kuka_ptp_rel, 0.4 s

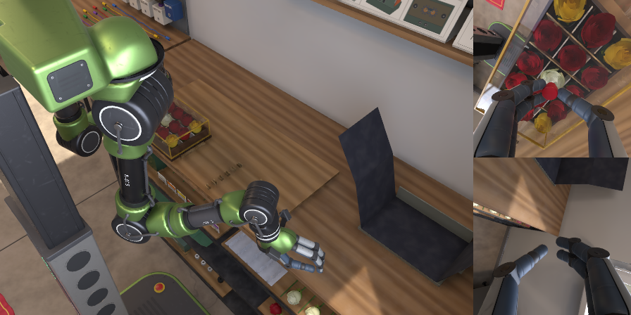R joints 58 -16 138 0 -110 0, 280 -537 247, 42 -66 -62, 33 -52 79, 13, tips 0 -15 146, 12 14 146, -12 14 147. L joints 15 -5 112 -10 -74 -162, 457 337 119, -7 -5 -100, 83 54 -9, 15, tips 0 16 143, 12 -18 146, -12 -15 146. Torso joints 780. Base. Camera -203 -835 1164, 46 53 -71, 74 -68 -3

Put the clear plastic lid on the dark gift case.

R: PTP_REL {A1 0.08, A2 0.01, A3 0.00, A4 0.03, A5 -0.01, A6 -0.06}
R: GRIP(12.2)
L: GRIP(46.1)
L: SET_thumb({thumb_x 0.0, thumb_y 16.4, thumb_z 2.2})
L: SET_index({index_x 0.0, index_y -12.6, index_z 0.3})
L: SET_middle({middle_x 0.0, middle_y -15.5, middle_z 1.2})
